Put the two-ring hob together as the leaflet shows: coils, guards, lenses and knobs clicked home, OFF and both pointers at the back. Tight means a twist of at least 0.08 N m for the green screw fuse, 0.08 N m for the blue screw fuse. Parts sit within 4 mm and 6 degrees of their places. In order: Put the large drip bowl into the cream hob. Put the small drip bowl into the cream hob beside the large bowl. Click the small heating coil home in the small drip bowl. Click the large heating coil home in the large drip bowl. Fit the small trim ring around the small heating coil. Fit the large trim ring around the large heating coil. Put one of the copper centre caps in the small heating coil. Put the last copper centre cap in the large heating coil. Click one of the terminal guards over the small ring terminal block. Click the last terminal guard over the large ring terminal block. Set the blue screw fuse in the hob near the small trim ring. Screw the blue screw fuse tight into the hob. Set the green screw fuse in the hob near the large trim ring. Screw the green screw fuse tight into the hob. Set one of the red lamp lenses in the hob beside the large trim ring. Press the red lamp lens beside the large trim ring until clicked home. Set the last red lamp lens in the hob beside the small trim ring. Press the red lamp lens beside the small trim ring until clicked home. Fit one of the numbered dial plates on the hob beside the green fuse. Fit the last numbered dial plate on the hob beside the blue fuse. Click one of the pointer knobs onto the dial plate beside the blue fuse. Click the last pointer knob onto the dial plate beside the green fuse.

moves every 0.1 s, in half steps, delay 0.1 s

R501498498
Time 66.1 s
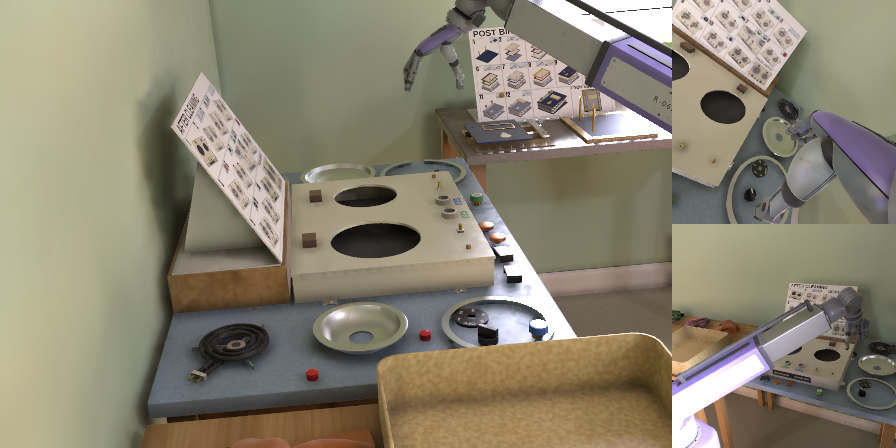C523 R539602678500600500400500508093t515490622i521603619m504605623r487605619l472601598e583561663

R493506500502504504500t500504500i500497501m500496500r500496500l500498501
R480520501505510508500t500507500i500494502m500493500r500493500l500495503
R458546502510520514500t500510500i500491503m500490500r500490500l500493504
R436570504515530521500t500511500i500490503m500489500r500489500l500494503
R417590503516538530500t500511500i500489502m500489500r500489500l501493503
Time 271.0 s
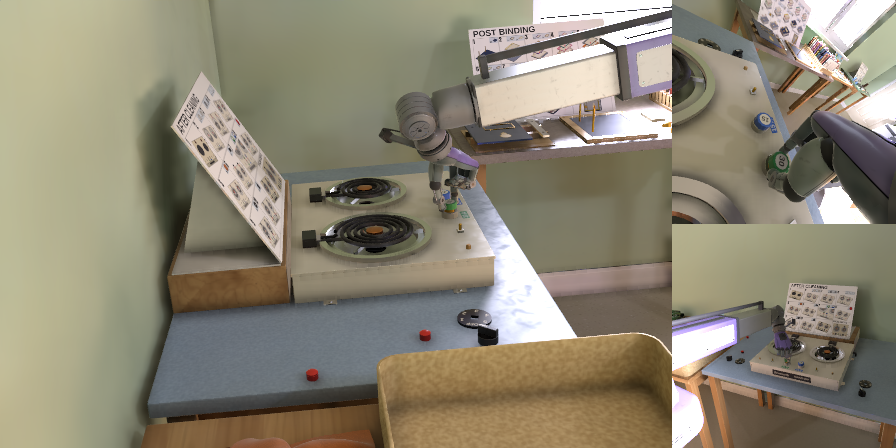C523 R538642603500600499570501571008t517526622i515564623m507533570r492528564l483531556e546587581

R500498496500450500500t500499500i500501500r500501500
R502498497500408500500r499500500
R503498499502380501500t499498500i500499500r499500500
R502498501501374503500t500498500i500499500r500499500
R500498500499372502500t500496500i500501500m500500501l500500501
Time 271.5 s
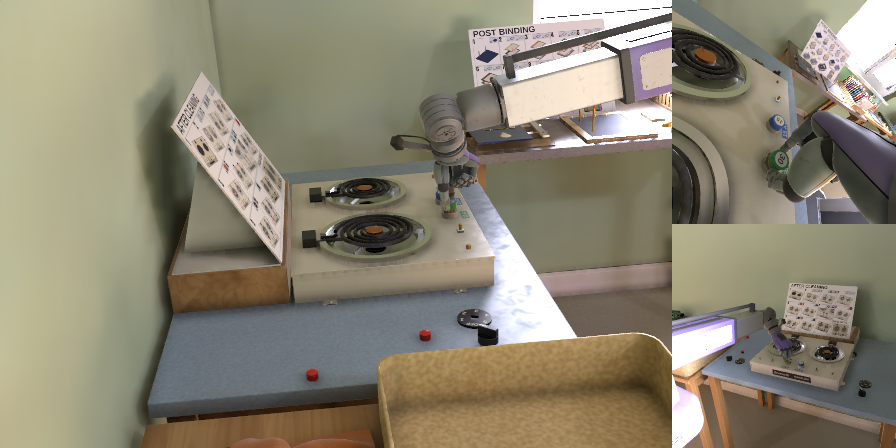C523 R538642602501600499524500597010t517525622i515568623m507533570r491529564l483531556e559587576

R502498501499372502500t499494500i500506500m500500503r500500503l500499504
R503498499501370503500t498496500i500507500m500501510l500500508
R503496499500374504500t498498500m500501506r500502508l500500506
R502496501500382504500t499501500i500501499m499502510l500501509
R502496504500392504500m499502507r500501504l500501505
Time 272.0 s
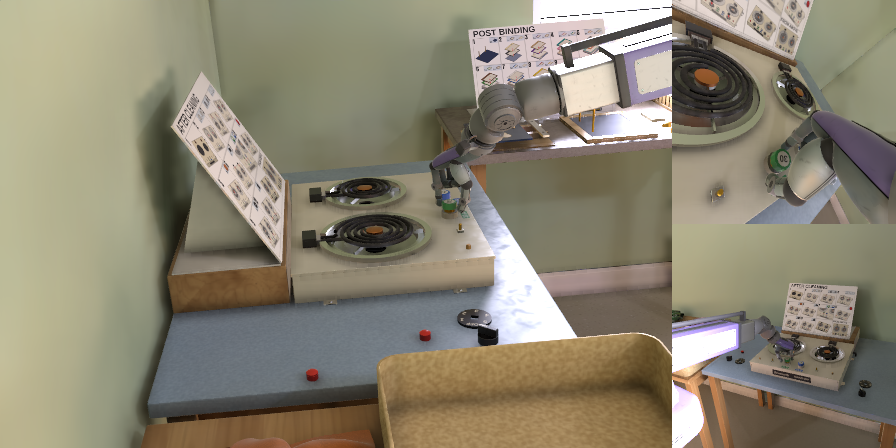C523 R537642602502600499425502566019t516520622i515575623m507533578r492529569l482531562e584586586

R501496506500398504500i500499500m499502507r500501503l500502504
R500496504499398502500m500501503r500501503l500501502
R501498503499398502500m500501503r500501503l500501502
R500498500497388501500r499501503l500500502
R500498500497378501500l500500503
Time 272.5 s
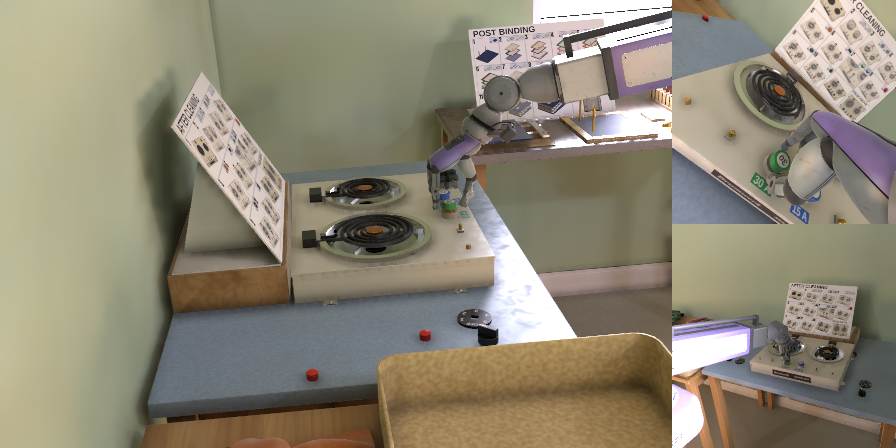C523 R537642602501600501402501482019t516521622i515574623m506536585r492531576l482532568e587586605

R499496502496372502500
R501496503496370502500i500493499
R501496503497372501500t499504500i500490499
R502498501498370499500
R502498501498372499500i500497500
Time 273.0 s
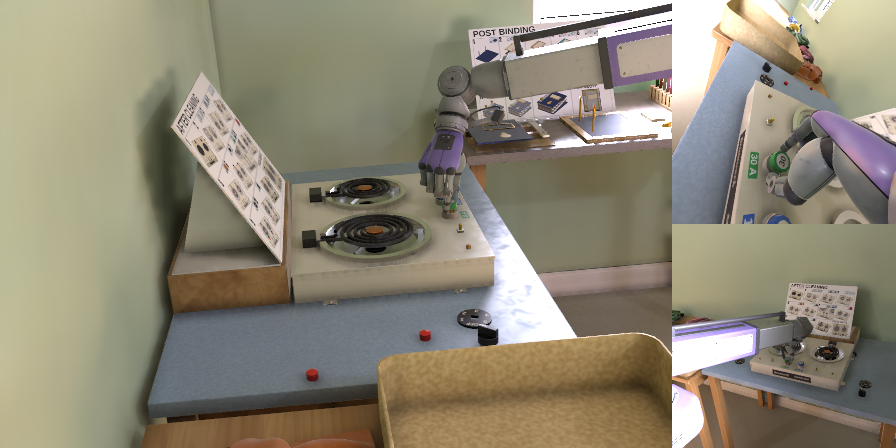C523 R537642602499600501470500405016t515522622i515569623m506536587r491531578l482532570e566587622

R502498501499376497500t500504500i500504500
R499498502499416497500t500502500i501500500
R500498500499468497500t501507498i501493499m500499497r501499497l501500499
R502498501500536500500t501513496i502486497m500498496r501499496l502499496
R502498501500590500500t501513496i501486497m500498496
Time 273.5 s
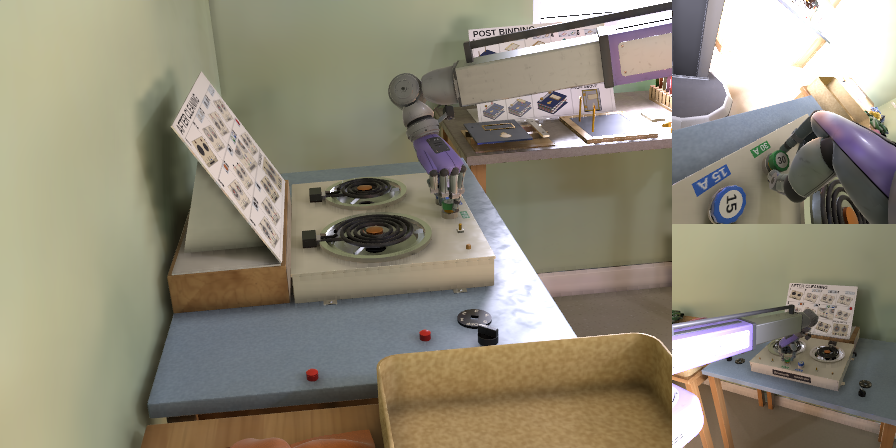C523 R537642602500600500548500412011t515526622i516567623m506536587r491531578l482532570e545588619

R503498502500620500500t502515496i502486497m500498496r500499496l502499496
R502498501498628499500m500498496r500499496l501499496
R502498501500630500500m500498496r500499496
R504498500500628500500m501499496r500499496l501499496
R504498500501628503500m501499496r500499496l501500496
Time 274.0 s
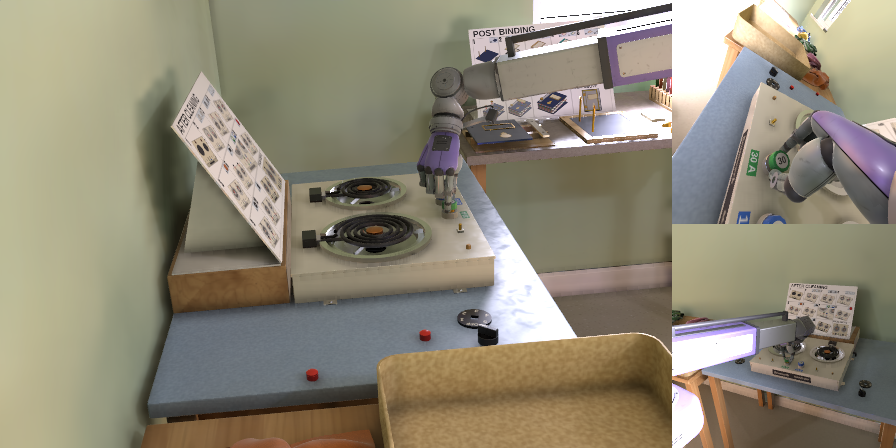C523 R537642602501600500457501410008t514527621i516566623m506533580r492530573l484530563e569587621

R504498500501628503500m500499496r500499496
R504498500501622503500t504513496m500499496r500499496
R503498499502610501500m500499496r500499496l500500498
R503498499502602501500
R503498499502600501500m500500497r500500496l500501499
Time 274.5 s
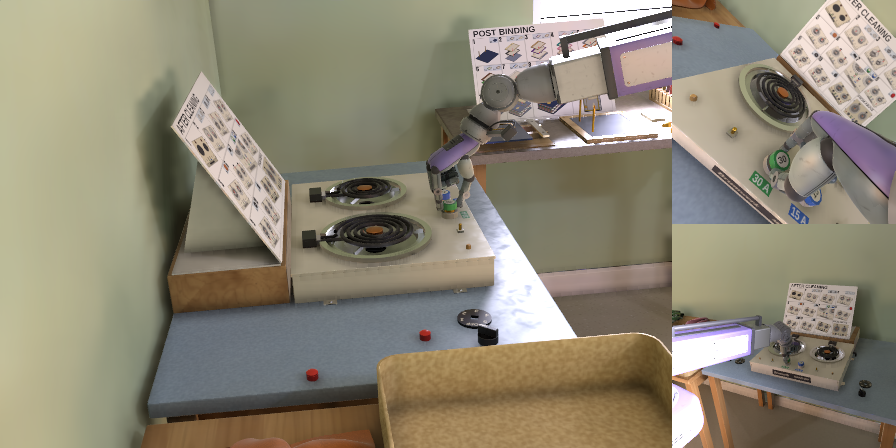C523 R537642602501600499400501493006t514528621i516567623m507532574r492528568l484530559e588586604

R503498499502598501500
R501498498503608499500
R501498498503620499500t503511497m500501498r500501497
R501498498503628499500
R503498499503630499500
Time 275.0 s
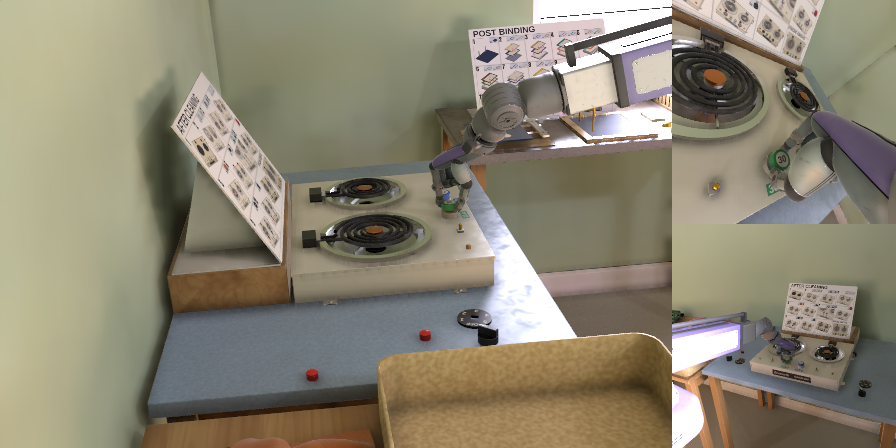C523 R537642602500600498433502575006t515528621i516567623m507532571r492528565l483531557e583586584

R503498499502630497500
R500498500502628497500
R500498500501628498500
R501498498501626498500
R500498500499590497500
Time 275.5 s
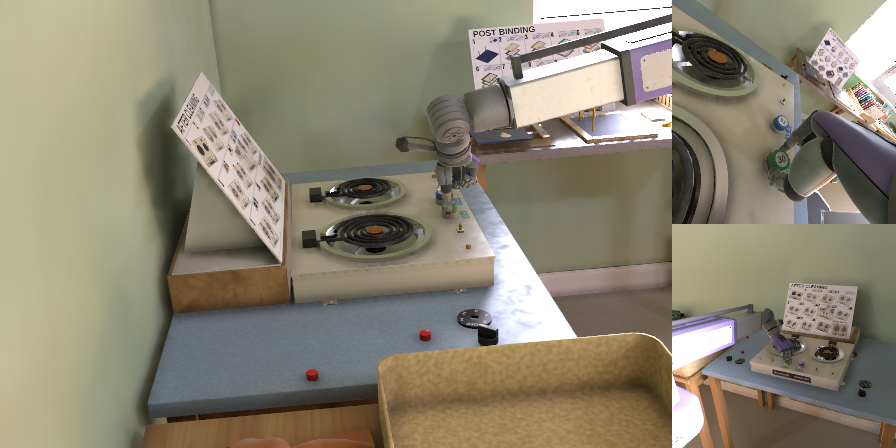C523 R538643602499600499526501597007t516528621i516567623m507533570r493529564l483531557e556587576

R500498500499542497500
hold
hold
R500496500499498497500t500510497i501487497
R500494500499488497500t500504499i500494499r500500499l500500501
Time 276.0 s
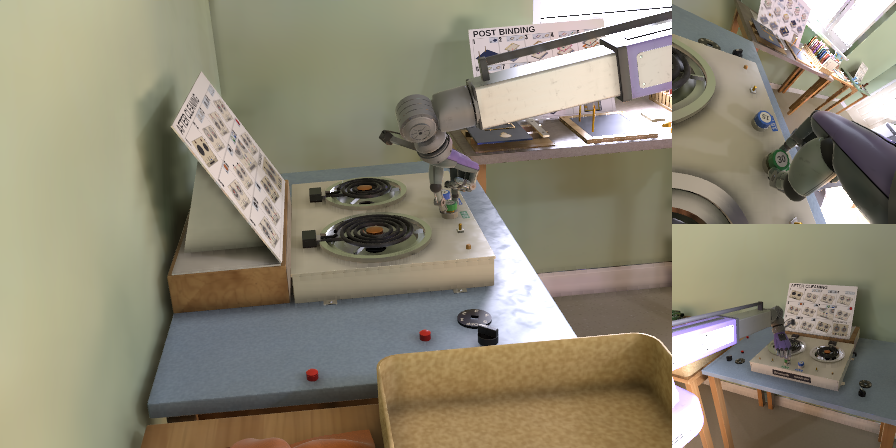C523 R538643602500600500570500571007t516528622i516567623m507533570r493529564l483531557e546588580

R499496502500450500500t500499500i500501500r500500501l500499500
R502496501499408502500r499500500l501500500
R503496502499382502500i501500500r500500499l501500500
R502498501499374502500t500499500i501500500r500500499l500501500
R502498501499372502500t500497500i500502500
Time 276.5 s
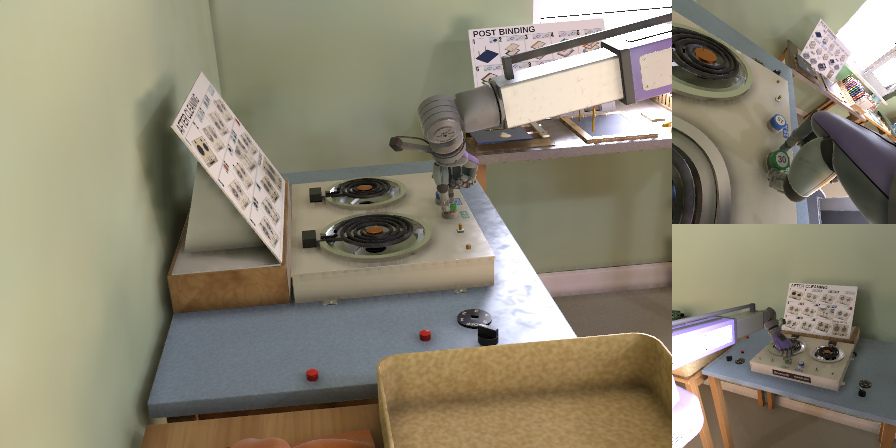C523 R537642602501600499525501597009t516527622i516569623m507533570r492529565l483531557e558587576

R503498499499370502500t500495500i500504500
R504498500501370503500t500496500
R503498502500374504500m500500506r499500503l500499505
R503496502498386503500t499499500i499501500m500501505r499501510l500500509
R501496503498394503500t499499500i499501500m499503512l500499509
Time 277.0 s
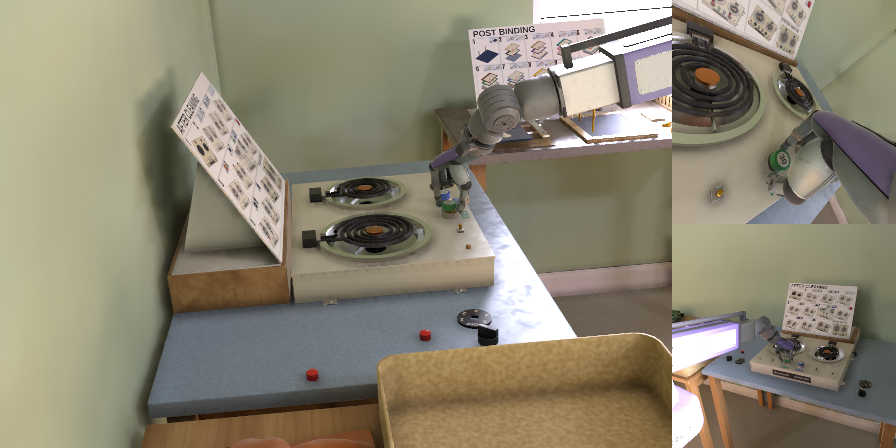C523 R537643602502600500424502565015t516522622i516573623m507533571r492529565l483531557e584586586

R501498503498398503500m499502507r500501505l500501508
R500498504498400503500m500502506r500501503
R501498503496398502500m500501503r500501503l500502504
R501498503497390501500m500501503l500501502
R500498500497378501500m500501503r499501502l500501502
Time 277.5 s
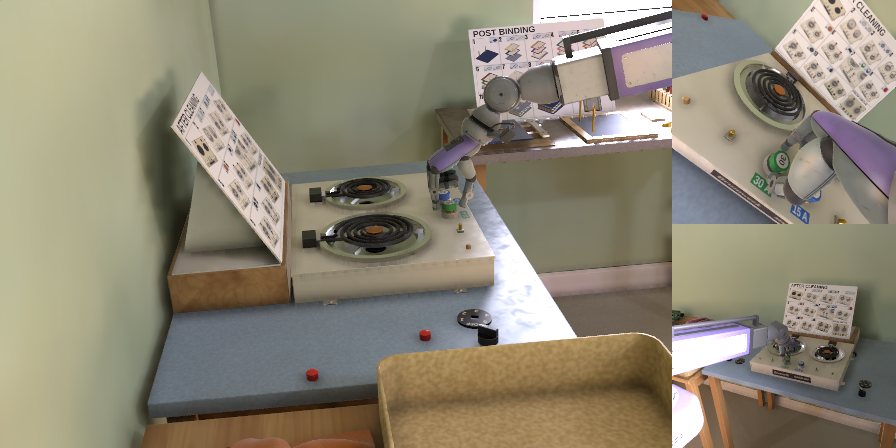C523 R537642602501600501402502482018t515522622i515574623m507535582r492530576l482531567e587586605

R500498500496374500500m500501503l500500502
R499498502496370500500t500501500i500498500m500501503
R501498503496370500500t500504500i500495500l500500502
R502498501496370500500i500495500
R502498501497370498500t500504501i500494500
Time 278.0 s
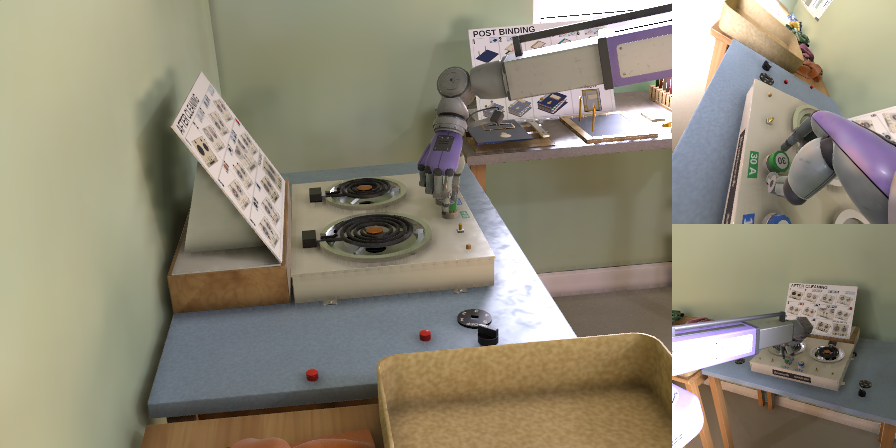C523 R537642602500600501469501405017t515522622i515572623m507536586r491531578l482532570e566587622

R502496501498376496500t499503500i500494499
R500498500499416497500t500499500i501494499
R500498500499466497500t500502499i501497499
R502500501499536497500t500509498i501492499m500499498r500499497l501500498
R503498502500590500500t500512497i501489498m500498496r500499496l502499496
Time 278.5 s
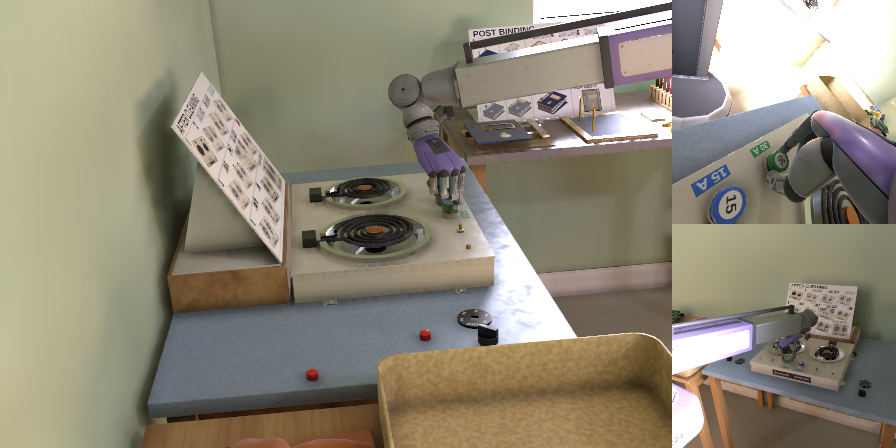C523 R537642602500600500547500412012t515525622i515567623m507536586r491532578l482532570e545588619

R503498502500622500500t501509498i501490499
R503498502500628500500t502510498i501489498m500498496r500499496l502500496
R502498501500630500500t503511497i502488498m500498496r500499496l502500496
R503498502500630500500t503513496i502486497m500498496r500499496
R503498502501630503500t503515496i502485497m500499496r500499496l501499496
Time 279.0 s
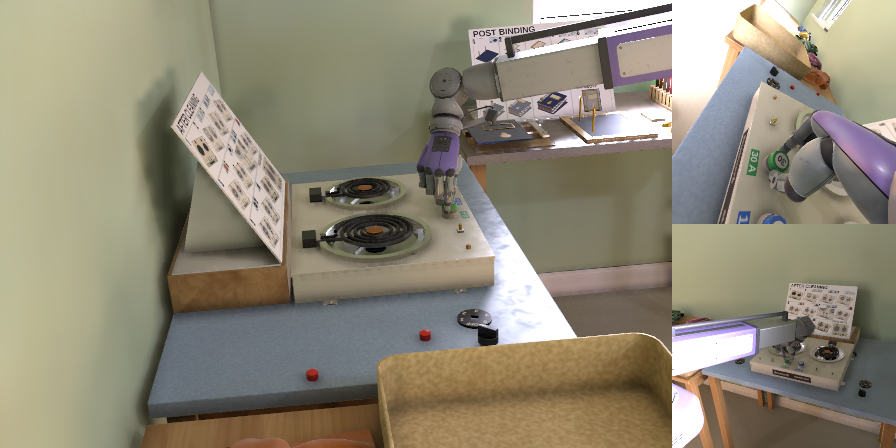C523 R537643602501600500457501410008t514526622i515565623m507534581r491530574l483531564e568587621

R504498500502628501500t504515496m500499496r500499496l500499496
R504498500502620501500t504514496m500499496r500499496
R504498500501610503500m500499496r500499496l500500497
R506498499502602504500m500499496r500499496
R504498498502600501500
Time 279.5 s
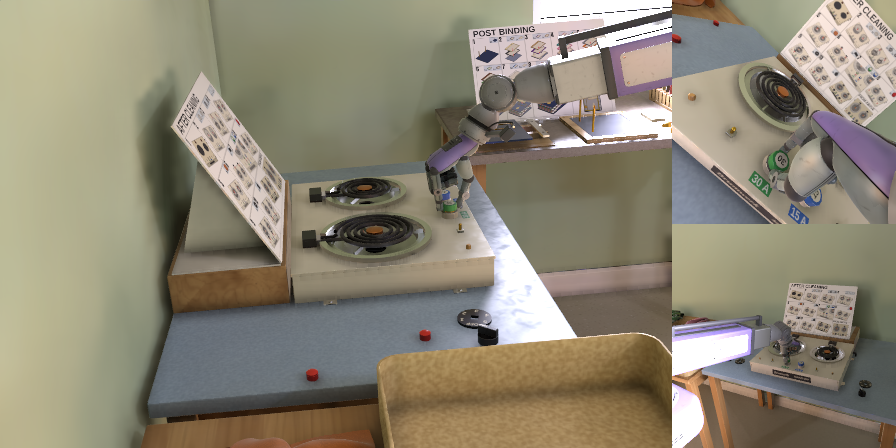C523 R537643603502600499400502493007t515527622i515566623m507532575r491529569l483530559e588586604

R504498498503602499500m500500497r500500496l500501499
R504498498503608499500
R504498498503620499500
R501498498503626499500m500501498r500501497
R501498498503630499500
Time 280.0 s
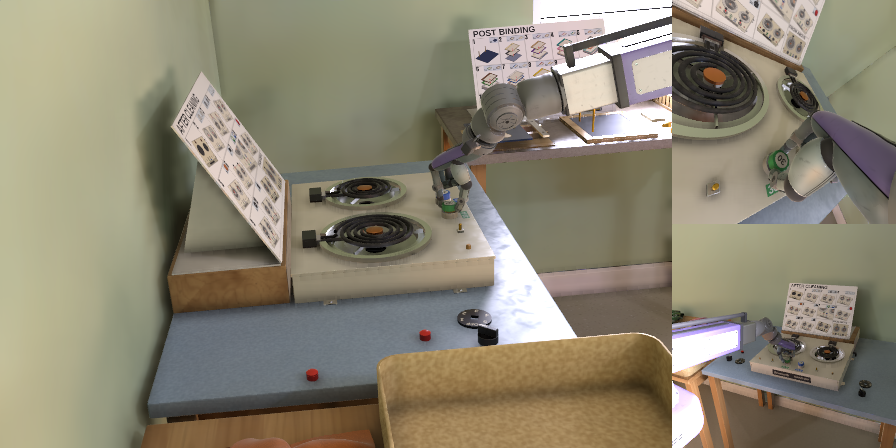C523 R537643603501600499433502574007t515527622i515566623m507532572r492528565l483531556e583587584

R501498498503628499500
R501498498501630498500
R499498497501630498500
R499498497501626498500
R499498497501590498500
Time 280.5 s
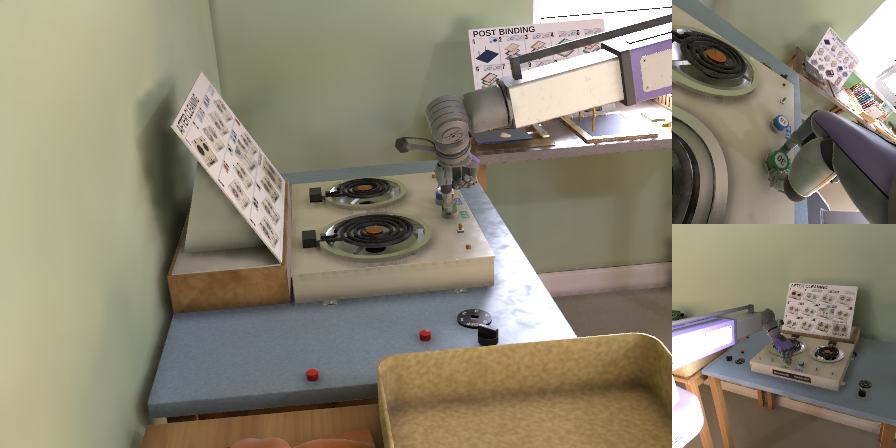C523 R538643603500600499527501596007t515527622i515566623m507533570r492529564l483531556e556588577

R498498499499542497500
hold
hold
R500496500500496500500t502511497i502487498
R500496500500486500500t501505499i501495499r500500499
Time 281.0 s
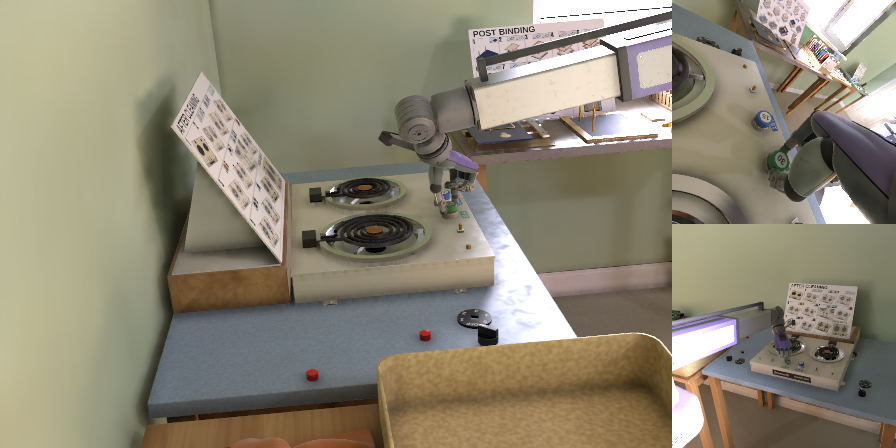C523 R538643602501600500571500571007t515527622i515566623m507533570r492529564l483531556e545588580

R500496500499450502500t499500500i500501500r500500501l499500500
R500496500499410502500t500499500r499500500l499500500
R500498500499382502500r500500499l501500500
R500498500500374500500t500499500i500499500r500500499l501500500
R501498498500370500500t500497500i500501500
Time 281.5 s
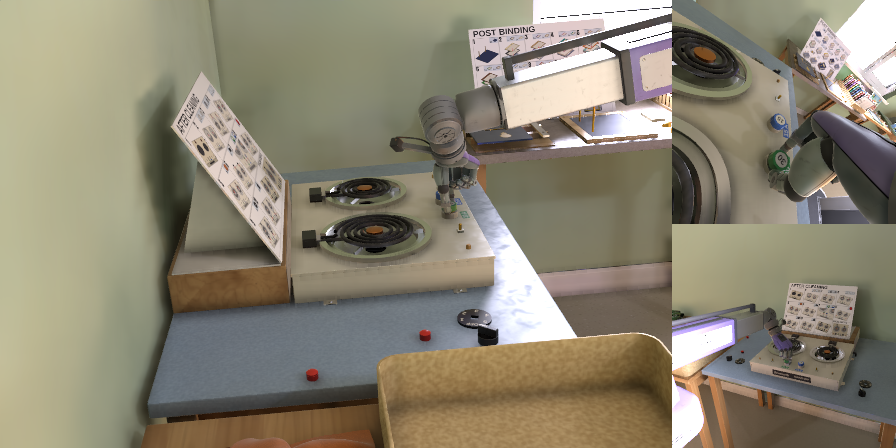C523 R537643602501600499525501597010t515526622i515568623m507533570r491529564l482531556e558588576

R503498499499372502500t500494500i500507500m500500503r500500503l500500502
R503498499498372503500t500495500i500507500m500500506l500499506
R502498501498372503500t500498500i500506500m500502511r500501509l500500510
R502496501500382504500i500501500m500501506l500500508
R502496504500394504500l500501508
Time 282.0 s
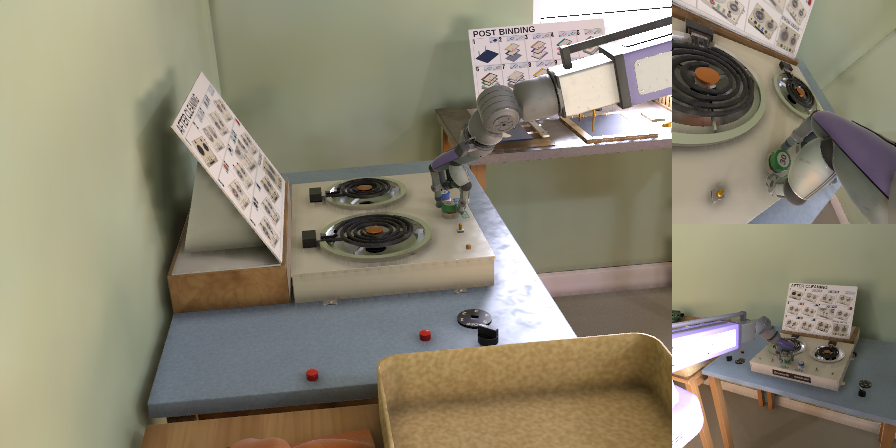C523 R537643602503600499425502566018t515521622i515575623m507533576r492529569l482530561e584587586

R502498504498400503500m500501503r500501503l500501505
R501498503498398503500r499501503l500502505
R501498503496396502500r499501503l500501502
R499496502496390502500m499501503l500501502
R499498502497378501500m499501503
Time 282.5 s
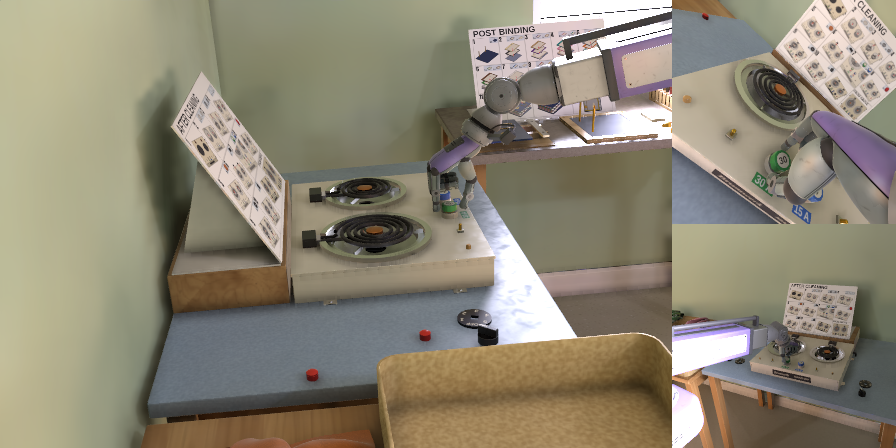C523 R538643602502600501402502482018t515521622i515574623m507535582r491531577l482532569e587587605

R500498500497374501500r500500501
R500498500496372500500t500501500i500493500m500501503l501500501
R501496503496372500500t500505500i500490499
R501496503496370500500i500490499
R502498501498370499500
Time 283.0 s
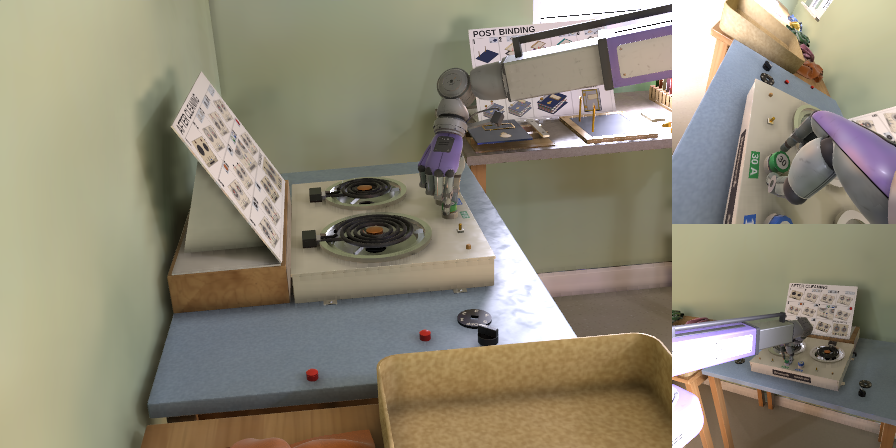C523 R537643602500600501459501409017t515522622i515571623m506536585r491531578l482532570e566588622

R500498500498376499500t500504500i500501500
R500498500499414497500t500504499i500497500r500500499
R502498501498470496500t500509497i501491498m500499497r500499496l501500497
R502500501499536497500t501512496i502486497m500498496l502499496
R502500501500590500500t500507498i501492499m500498496r500499496
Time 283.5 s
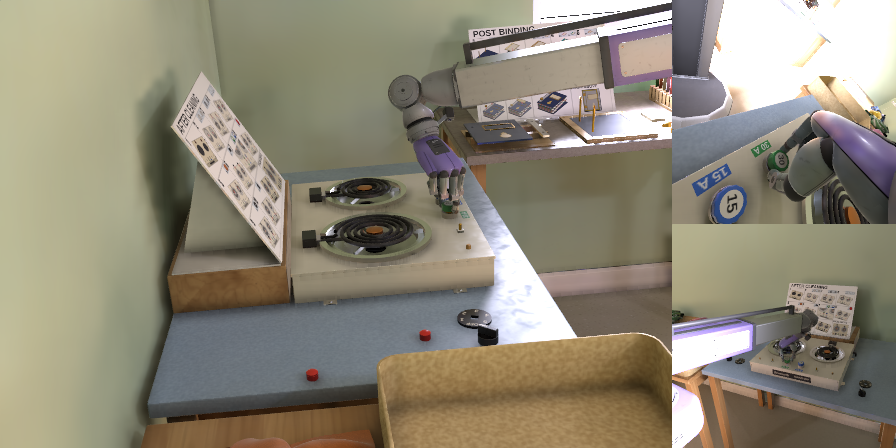C523 R537643602500600500547500412010t515526622i515567623m506536586r491531578l482532570e545588619

R503498502500620500500t501508498i501492499m500498496r500499496l502499496
R503498502500628500500t501510497i501490498m500498496r500499496l501499496
R502498501500630500500t502511497i502488498m500499496r500499496l501499496
R502500501502630501500t503513496i502487497m501499496r500499496l501499496
R503500499502628501500i502486497m501499496r500499496l501500497
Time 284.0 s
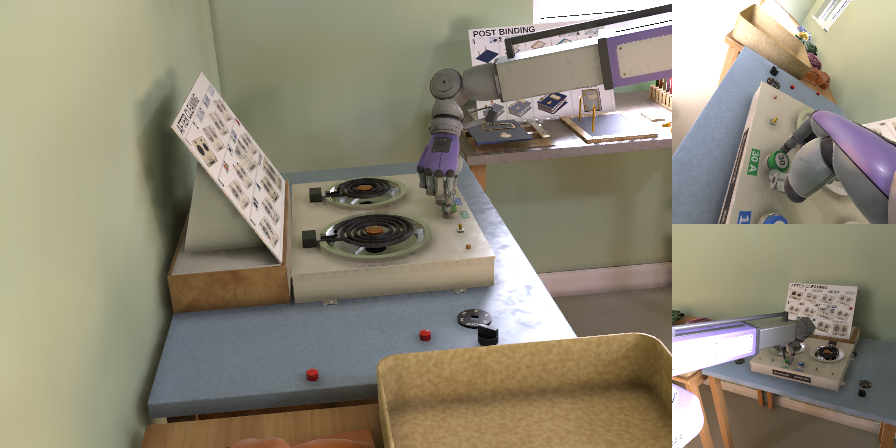C523 R537643602501600500457501410008t514526621i515566623m506533580r492529573l484530563e568588621

R504498500502628501500m500499496r500499496
R504498500501620503500t503513496m500499496r500499496l500501498
R503498499502608504500m500499496r500499496
R503498499502600501500
R503498499502598501500m500500497r500500497l500501499
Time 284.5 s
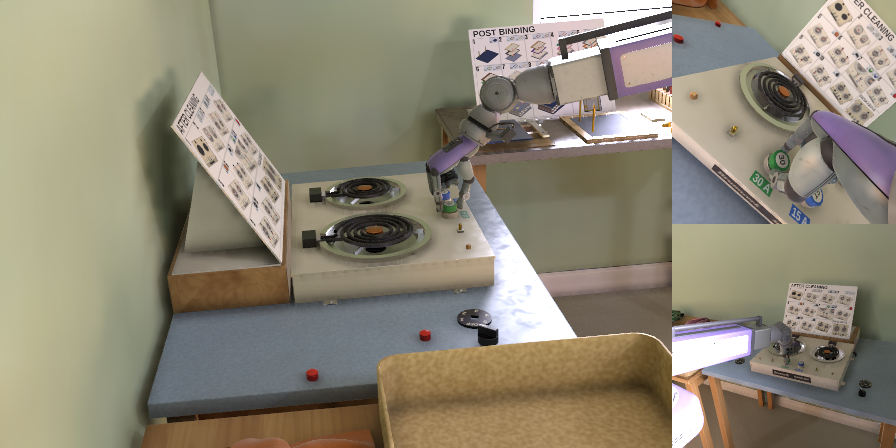C523 R537643602501600499400501492007t514527621i515566623m507532574r492528568l484530558e588587604

R503498499502600501500
R504498498503608499500
R501498498503618499500t503512497m500500498r500501498
R501498498503628499500
R501498498503630499500
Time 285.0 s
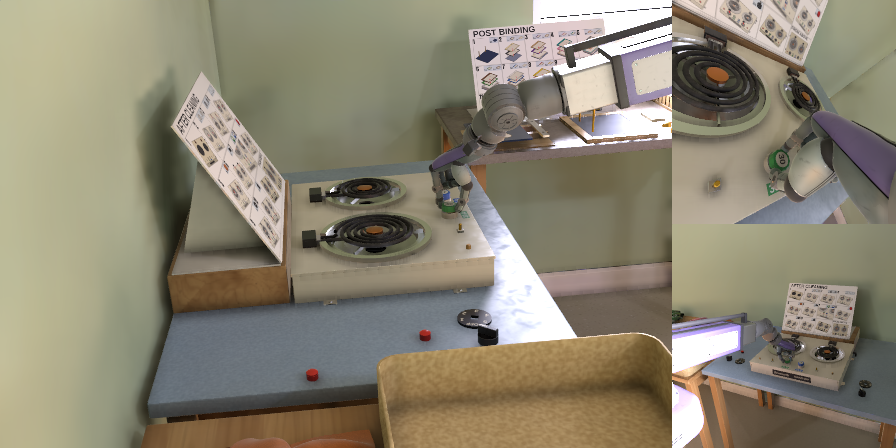C523 R537643602501600498432502573007t515528621i515567623m507532571r492528566l483531557e583587585

R501498498503630499500r500501497
R500498500502630497500
R500498500501630498500
R500500500499628497500
R501498498499594497500
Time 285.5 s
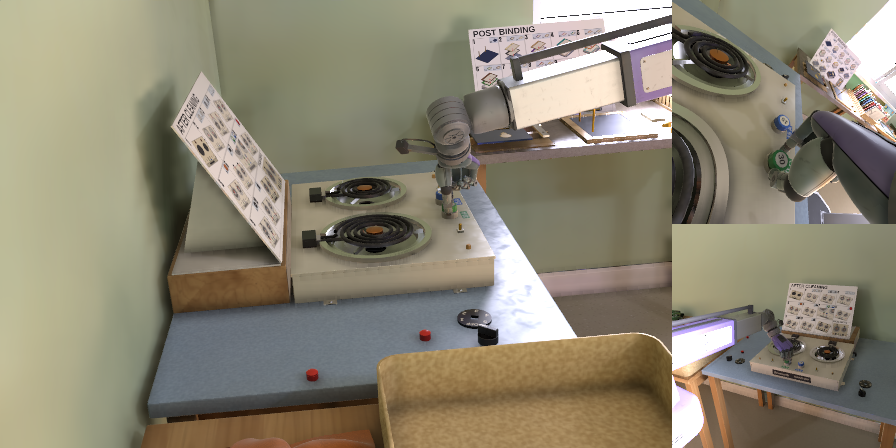C523 R537643602500600499525501597007t515528621i515567623m507532570r492529564l483531557e556588576

R500498500500546496500
hold
Rt502511497
Rt501506498i501490498l501500500
R500498500499498502500t501503499i501495499r500500499
R500496500499496502500t500501500i500499500r500500499l500500501
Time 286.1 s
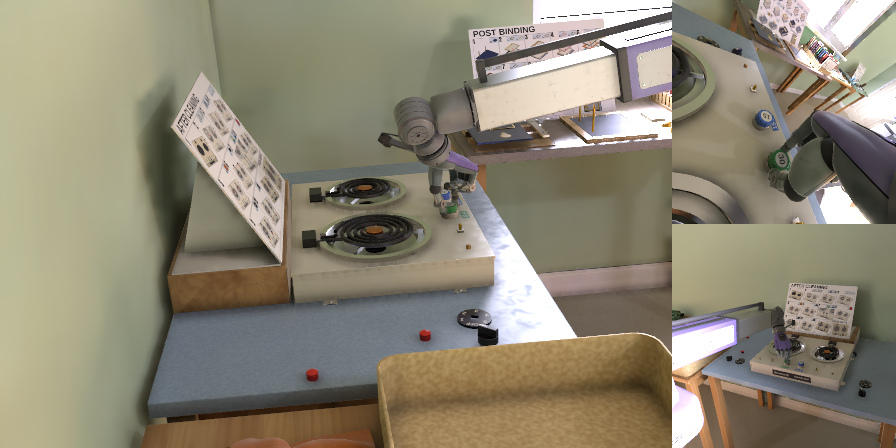C523 R537643602501600500571499571007t515528622i515567623m507532570r492529564l483531557e545589580

R500496500501482503500t501500500i500501500r500500501l500500501
R502496501501446503500t500499500r499500500
R502498501499410502500r499500500
R503498502500388500500t499498500i500499500r500500499
R502498501502382501500t500496500i500502500
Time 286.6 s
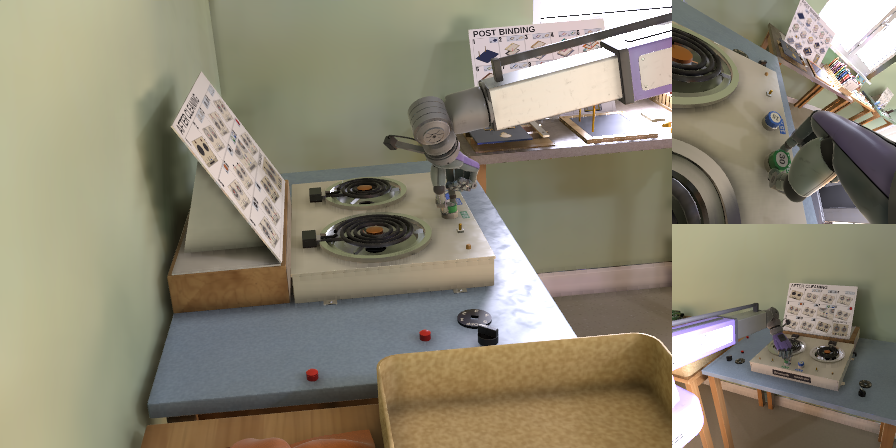C523 R537643602500600499543501590009t516526622i515570623m507532570r492529565l483531557e553588577

R502498501501380503500t500495500i501505500m500500505r500500503l500500502
R502498501501380503500i500505500m499502511l500499506
R503498502501380503500i500503500m500502508r499501509l500500510
R504498500501380503500m500501505l500500506
R504498500499386502500m500501506r499502506
